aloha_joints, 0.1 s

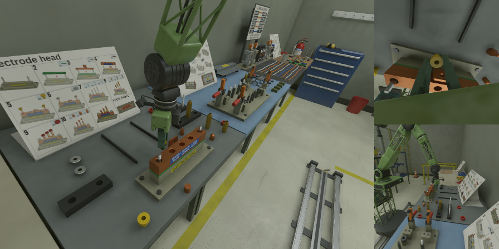R joints -1 41 114 0 25 143, 786 8 63, 0 0 -100, 60 -80 0, 27. Torso joints 683. Base. Camera 444 304 446, 54 -64 -55, -71 -70 12
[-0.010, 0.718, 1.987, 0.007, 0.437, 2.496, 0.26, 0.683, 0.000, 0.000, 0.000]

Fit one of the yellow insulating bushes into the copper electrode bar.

[-0.015, 0.657, 1.978, 0.006, 0.508, 2.499, 0.00, 0.683, 0.000, 0.000, 0.000]
